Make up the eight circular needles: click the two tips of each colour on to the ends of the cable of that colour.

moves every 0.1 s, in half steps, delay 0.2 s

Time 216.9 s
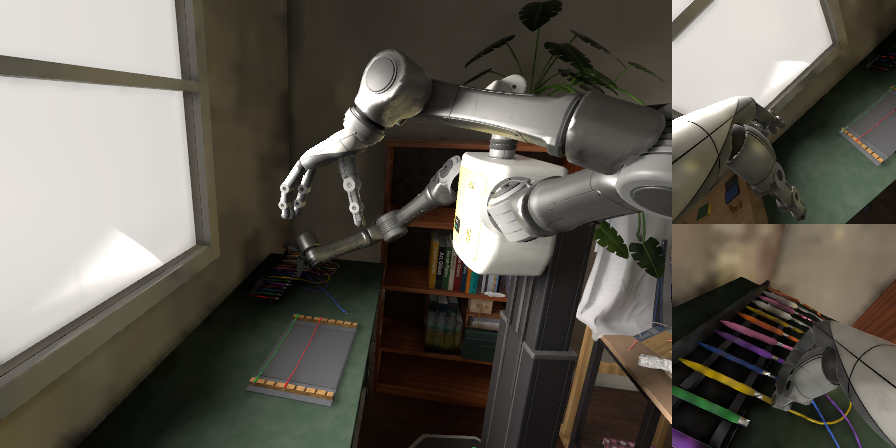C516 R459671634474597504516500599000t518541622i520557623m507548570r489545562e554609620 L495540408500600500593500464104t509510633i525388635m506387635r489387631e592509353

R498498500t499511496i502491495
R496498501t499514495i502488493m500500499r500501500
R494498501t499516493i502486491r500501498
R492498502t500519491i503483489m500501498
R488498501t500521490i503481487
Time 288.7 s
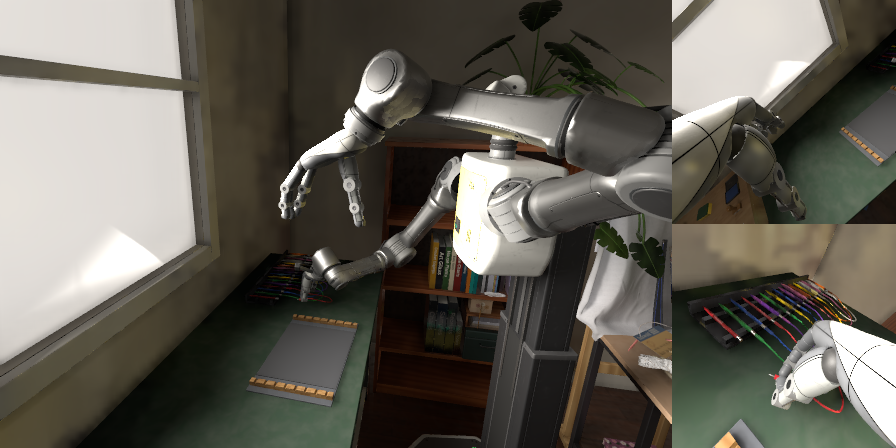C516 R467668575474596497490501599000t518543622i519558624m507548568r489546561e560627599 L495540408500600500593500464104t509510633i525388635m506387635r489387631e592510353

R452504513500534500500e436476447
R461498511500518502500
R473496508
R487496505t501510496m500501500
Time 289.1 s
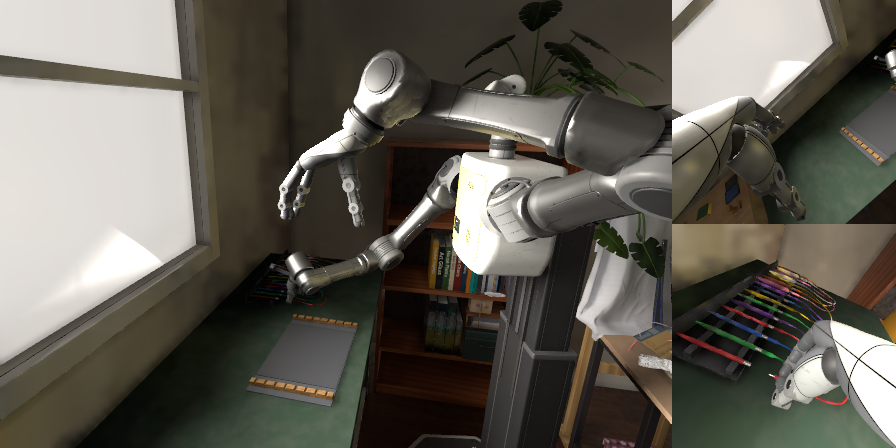C516 R456672579475597505522500598000t518543622i519558624m507548568r489546561e546624585 L495540408500600500593500464104t509510633i525388635m506387635r489387631e592509353

Rt501507497i501495497r500500499
Rt501505498i501496498r500501500
Rm500499501r500500501
Rm500499502
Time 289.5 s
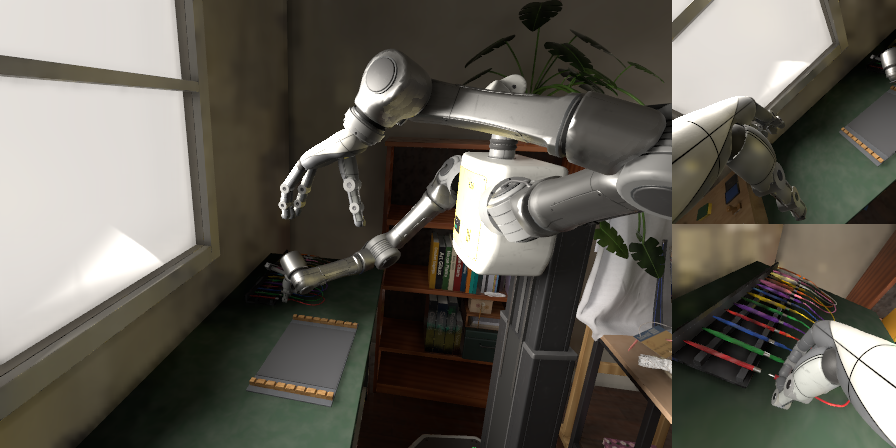C516 R453671580474596506522500597000t518543623i519558624m507549568r489546560e542622583 L495540408500600500593500464104t509510633i525388635m506387635r489387631e593509354

Rr500499502
R500498502
R495498503
R490498502
R492498502
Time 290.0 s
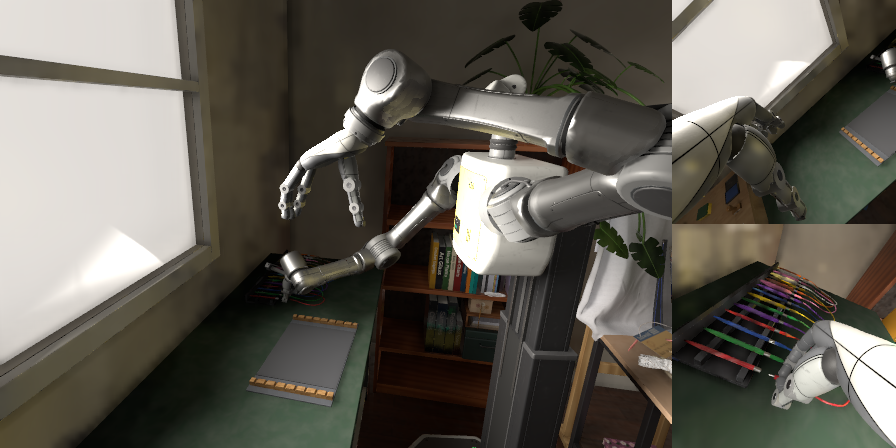C516 R453671580474596506522500598000t518543623i520558624m507548570r489546562e542622583 L495540408500600500593500464104t509510633i525388635m506387635r489387631e592509353

R497498503
hold
hold
hold
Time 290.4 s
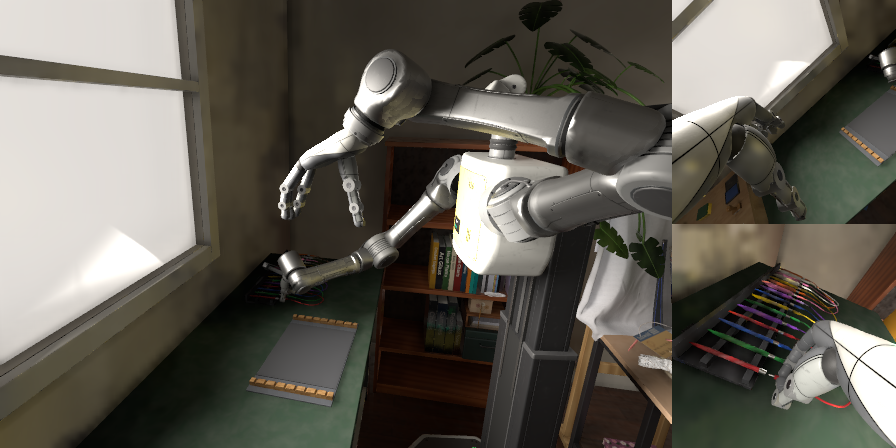C516 R451671580474597506522500597000t518543623i520558624m507548570r489546563e541621582 L495540408500600500593500464104t509510633i525388635m506387635r489387631e592509353

hold
R499498502
R497498503
R495498503
R495498503
R497498503
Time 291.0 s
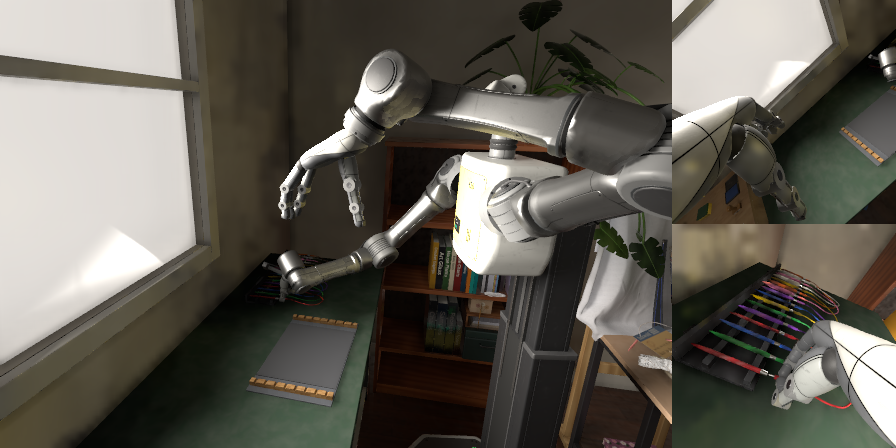C516 R450671580474596506522500598000t518543623i520558624m507548570r489546563e540621582 L495540408500600500593500464104t509510633i525388635m506387635r489387631e592509353

hold
Rt501506498
Rt501507497i501494497m500500499r500500499
Rt501510496i501491496
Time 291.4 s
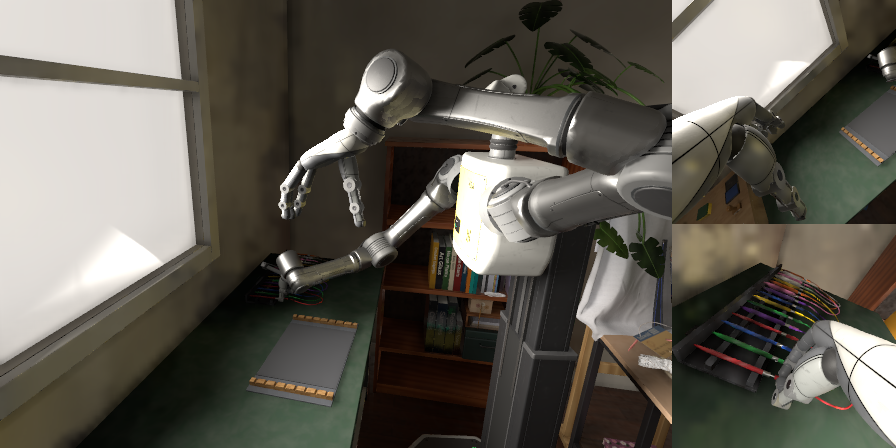C516 R449671580474596506522500598000t518543623i520558624m507548570r489546563e539620581 L495540408500600500593500464104t509510633i525388635m506387635r489387631e592509353

Rt502518491i503484490m500500501
R499498502t504528484i506475482
R495498503t504531482i506473479m499500500
R494498501t504531482r500501499
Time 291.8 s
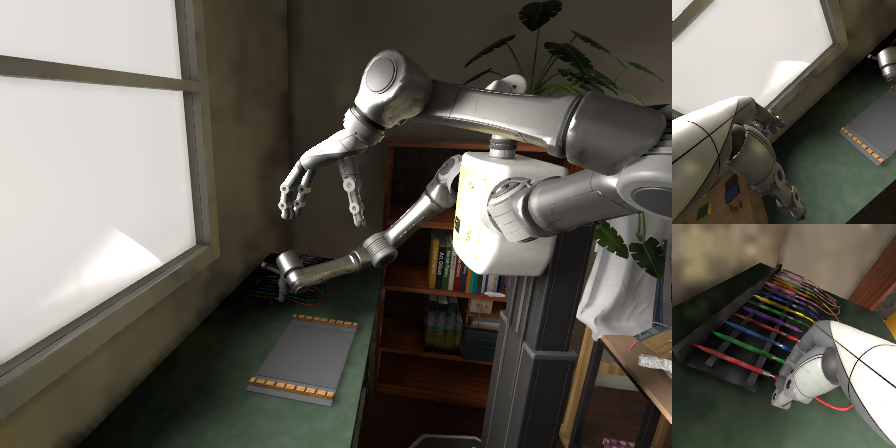C516 R449671580474596506522500598000t518543623i519558624m507548569r489546562e539620581 L495540408500600500593500464104t509510633i525388635m506387635r489387631e592509353

R492498502t504531482m500501498
R489498505t504531481i506472478
R489498505t504531481
R488500503t504531481
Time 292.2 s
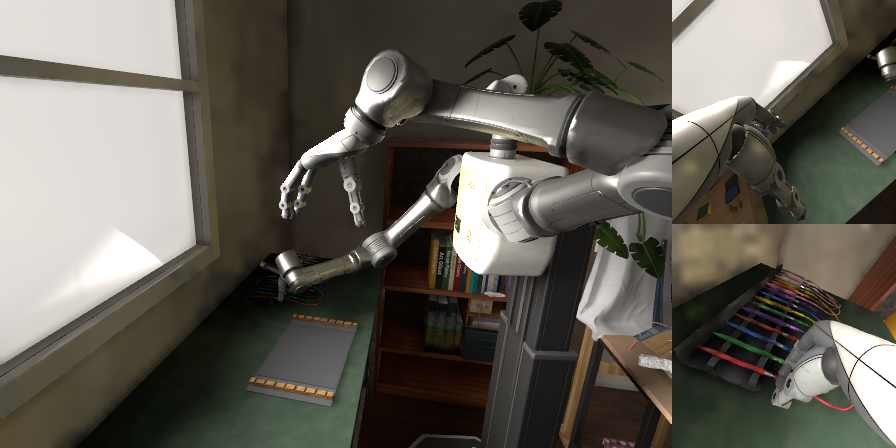C516 R448671580475597506522500597000t518543623i520558624m507548569r489547561e538620581 L495540408500600500593500464104t509510633i525388635m506387635r489387631e592509353

R488498503t504531481
R486496503t504531481
R485498506t504531481
Rt504530481
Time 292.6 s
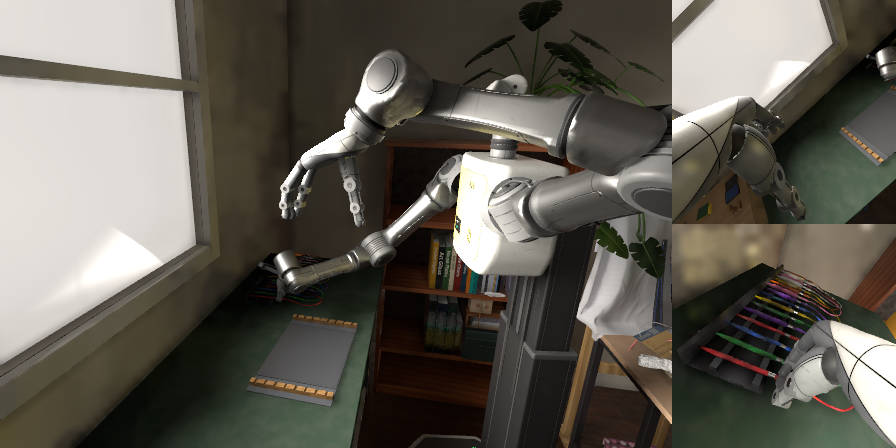C516 R447671580475597506522500597000t518543623i520558624m507549568r489547561e537619580 L495540408500600500593500464104t509510633i525388635m506387635r489387631e592509353

Rt504530481
Rt504530482
R488496503t504530482
R498496500t504530482
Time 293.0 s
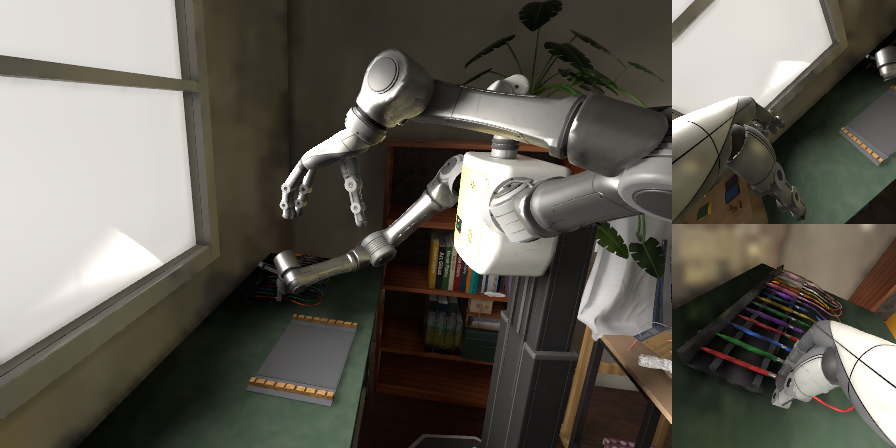C516 R447671581475597506522500597000t518543623i520558624m507549568r489547561e537619580 L496540408500600500593500464104t509510633i525388635m506387635r489387631e592510353

R508498500t503524488i505478485
R508500500t501508497i502492496
Rt500499500i500501500
R506496501
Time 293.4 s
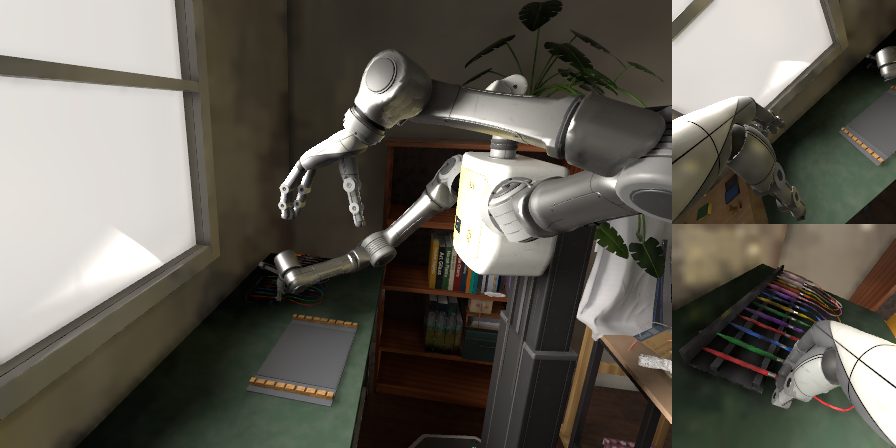C516 R447671580474596506522500598000t518543623i520558624m507549568r489547561e538619580 L495540408500600500593500464104t509510633i525388635m506387635r489387631e592509353

Rt500498500i499501500
Ri500501500
Rt500497500i500503500
Rt499494500i499506500m500499505r500498504
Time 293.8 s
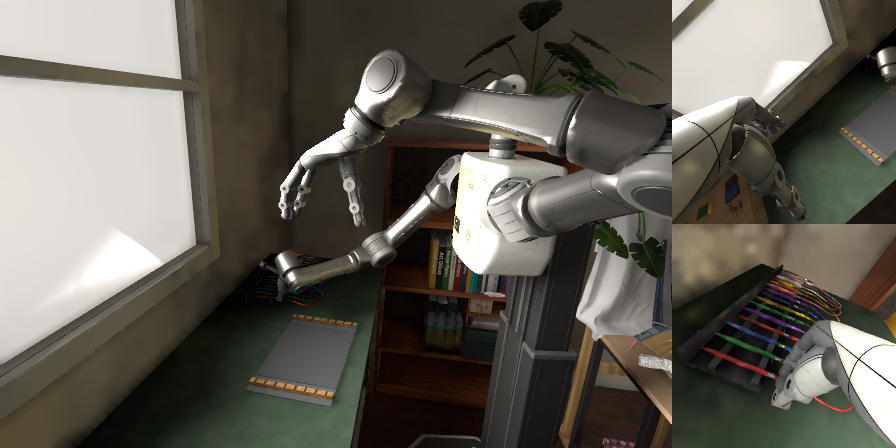C516 R448671580474596506522500598000t518542623i520559624m507549568r489547561e539620581 L495540408500600500593500464104t509510633i525388635m506387635r489387631e593509354

Rm500499506r500499506
Rm500500506r500499506
Rm499500506r500499506
Rm500500502r500498504
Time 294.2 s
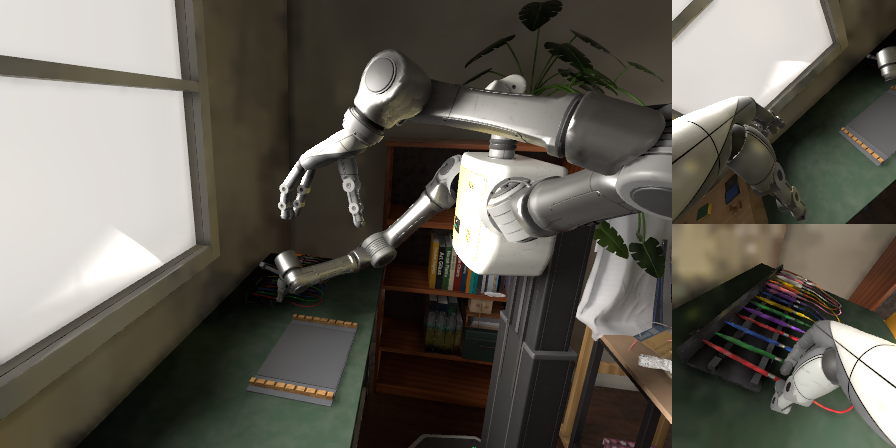C516 R448671580474596506522500598003t517537623i519564624m507548572r489545564e539620581 L495540408500600500593500464104t509510633i525388635m506387635r489387631e592509353

R502498501t500500499m500500502r500499503
R502488501m500500502r500499502
R502476501500498500500
R510464498500492500500m500500502
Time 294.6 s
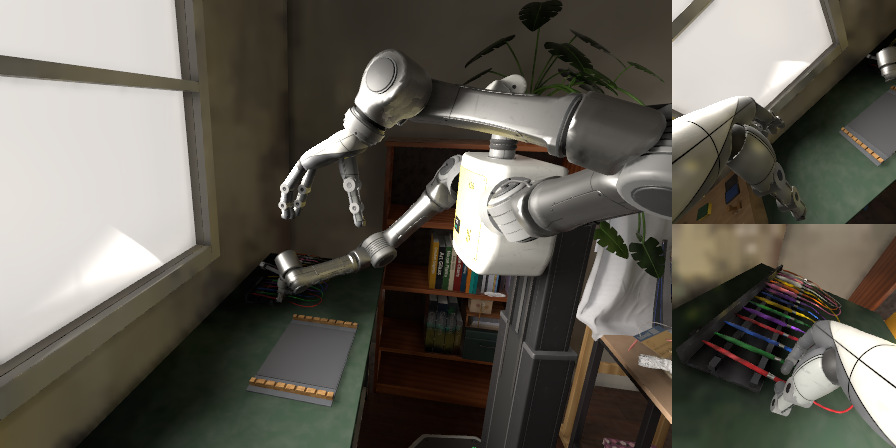C516 R448671580474596506522500598004t517536623i519565624m507548576r489544570e539620581 L495540408500600500593500464104t509510633i525388635m506387635r489387631e592509353

R521454491500482502500m500500502e516504533
R531440483501468506500e533508554
R539428475500454510500e545510563
R547422464502446518500e555508569
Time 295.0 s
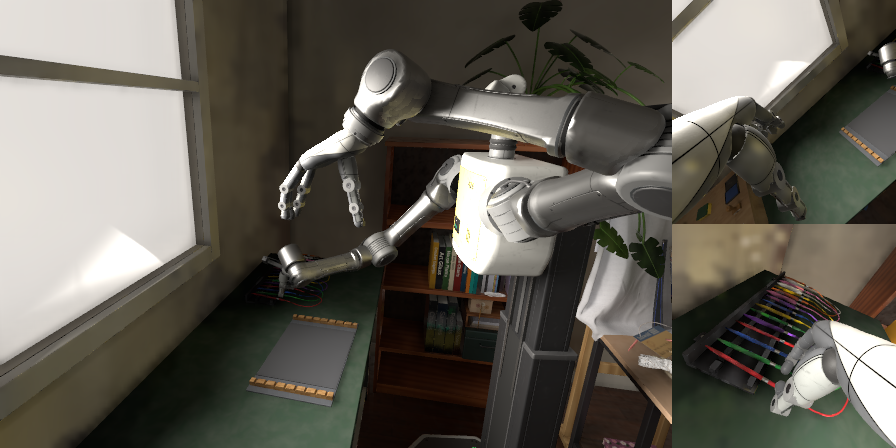C516 R450664579473596504516500599004t517536622i519565624m507547579r489543571e541620585 L495540408500600500593500464104t509510633i525388635m506387635r489387631e592509353

R552422457505444523500e558502573
R558428450505442523500e555496571
R561432443503442524500e552492566
R565440434503452522500e543496545
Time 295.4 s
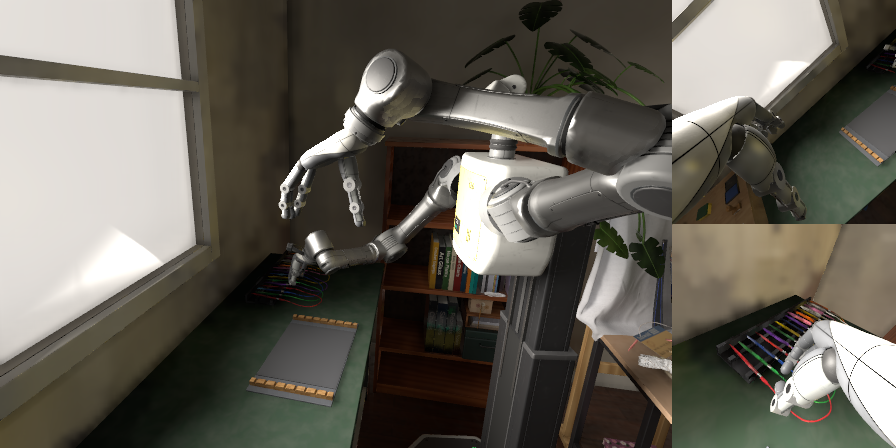C516 R459647571462592495478496597004t517536622i519565624m507547580r489543571e552622600 L495540408500600500593500464104t509510633i525388635m506387635r489387631e592509353

R571450426502462518500e531504519
R577462415496478511500e519520485
R579474408494492508500e508532453
R580490403492498502500e505540433
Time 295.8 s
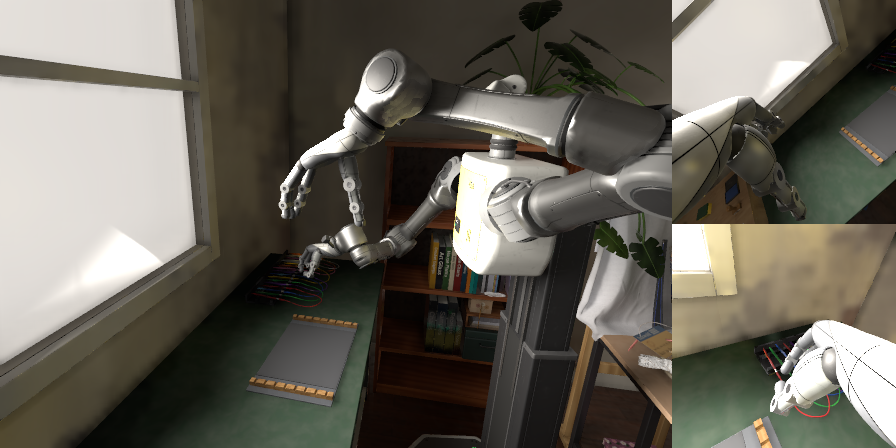C516 R473634556452586482446487583004t517536622i519565624m507547580r489543571e562622610 L495540408500600500593500464104t509510633i525388635m506387635r489387631e592509353

R579502406493498497500e519550415
R569510418495498495500e542554404
R557514434495500495500e554550405
R539514456497500495500e550538425
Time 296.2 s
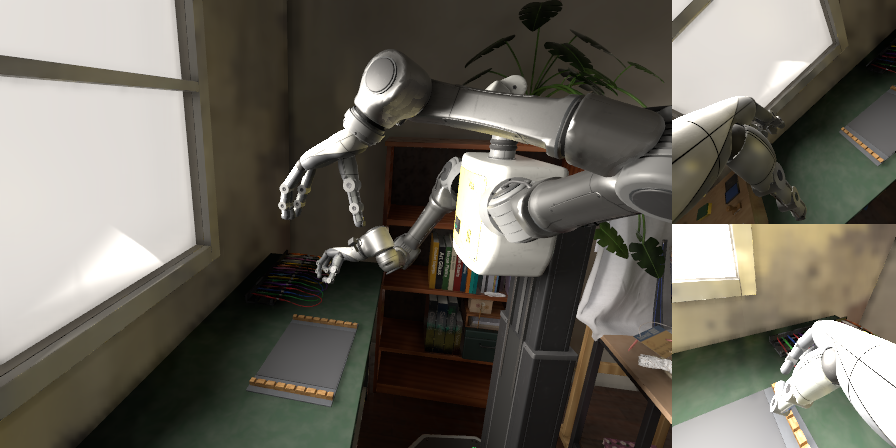C516 R490631536450583476444490582004t517536622i519565624m507547580r489543571e565630596 L495540408500600500593500464104t509510633i525388635m506387635r489387631e592510353

R525512474e539526448
R512506489e522512472
R506502499500500498500
R502500501
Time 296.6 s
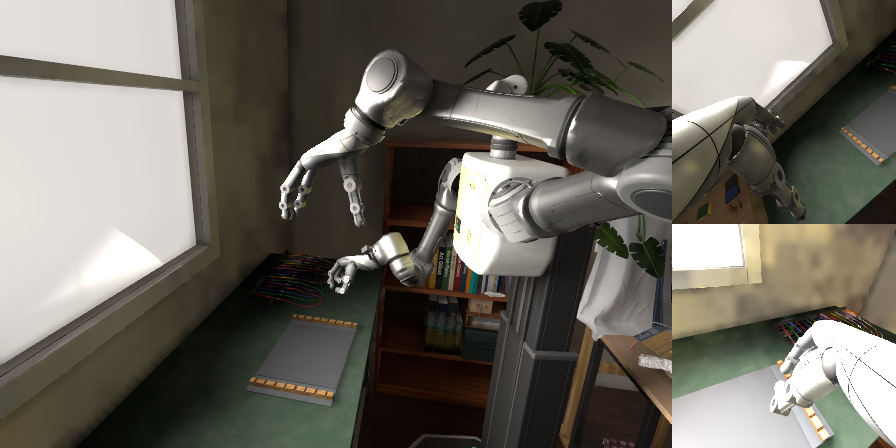C516 R499634525453585475443493582004t517536622i519565624m507547580r489543571e576639580 L495540408500600500593500464104t509510633i525388635m506387635r489387631e592510353

hold
hold
hold
hold
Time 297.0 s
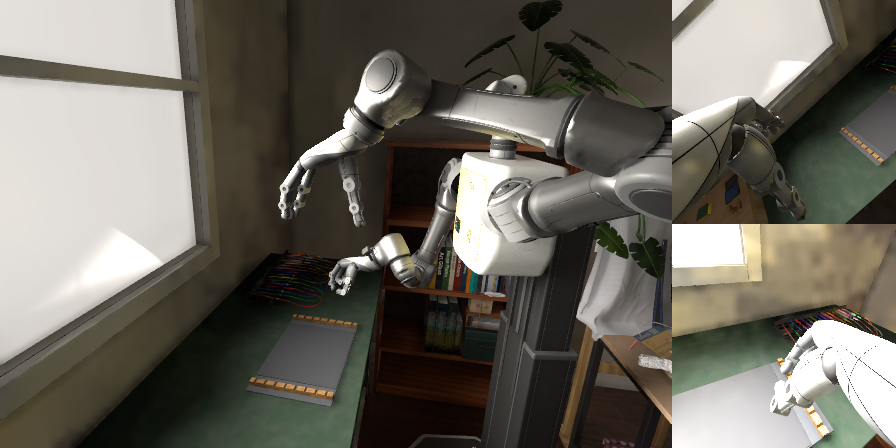C516 R499634524454585475443494582004t517536622i519565624m507547580r489543571e577639579 L495540408500600500593500464104t509510633i525388635m506387635r489387631e592510353

hold
hold
hold
hold
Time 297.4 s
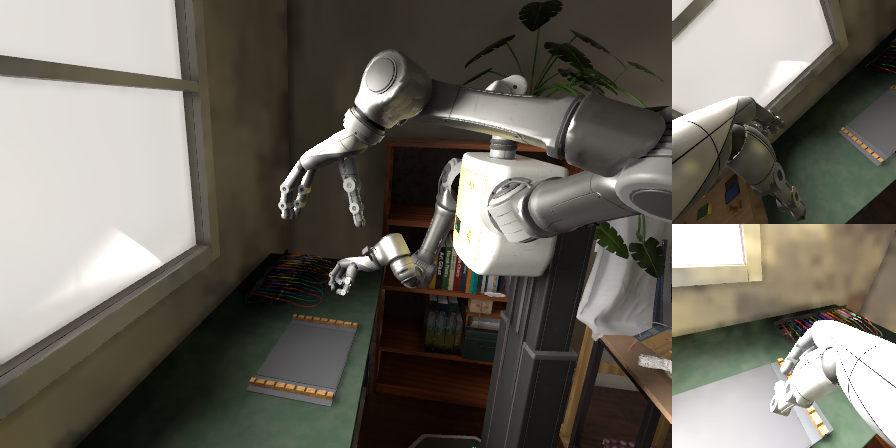C516 R499634524454585475443494582004t517536622i519565624m507547580r489543571e577639579 L495540408500600500593500464104t509510633i525388635m506387635r489387631e592510353

hold
hold
hold
hold
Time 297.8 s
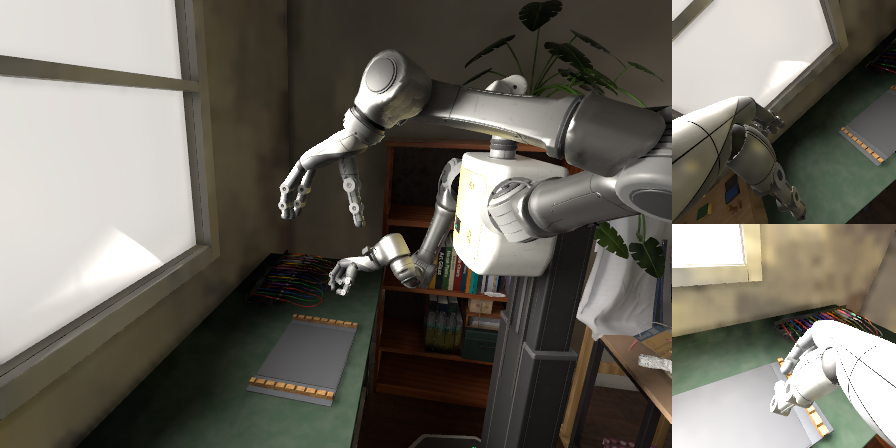C516 R499634524454585475443494582004t517536622i519565624m507547580r489543571e577639579 L495540408500600500593500464104t509510633i525388635m506387635r489387631e592510353

done
